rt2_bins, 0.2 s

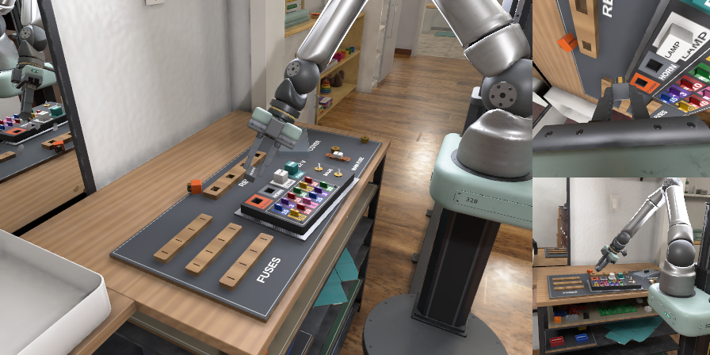R 265 -459 100, 54 -23 -81, -23 89 -41, 24. Base. Camera 948 -71 521, -77 -41 -49, -47 88 0

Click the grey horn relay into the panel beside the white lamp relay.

0 120 135 128 146 108 115 255 128 128 128
